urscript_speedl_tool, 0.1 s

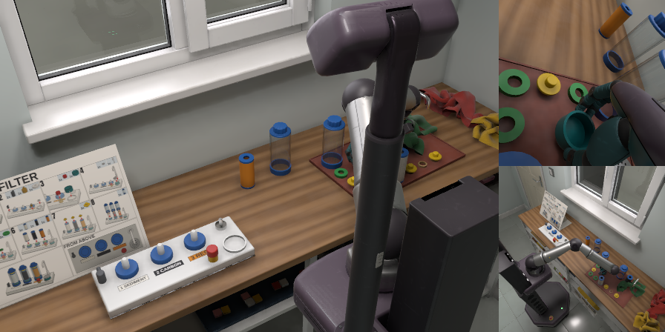R 319 1025 1344, 0 100 0, -100 0 -10, 48, tips 15 15 124, 24 78 125, 6 77 126, -10 41 57, -22 42 52. Base. Camera 1868, -2 61 79, 100 4 0

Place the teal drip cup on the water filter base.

speedl(in_tool([0.003, 0.013, -0.200, 0.00, 0.00, 0.00]), a=5)
rq_move(167)
set_thumb([0.000, 0.000, 0.000])
set_index([0.000, 0.000, 0.000])
set_middle([0.000, 0.000, 0.000])
set_ring([0.000, 0.000, 0.000])
set_little([0.000, 0.000, 0.000])
set_base([0.000, 0.000, 0.00])
